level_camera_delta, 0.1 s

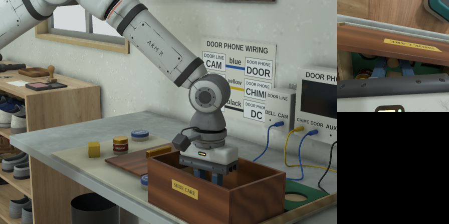R 79 430 1009, 0 100 0, -81 0 59, 27. Base. Camera 479, 0 24 97, 100 0 0

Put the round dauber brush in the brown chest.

R500500500500500500511
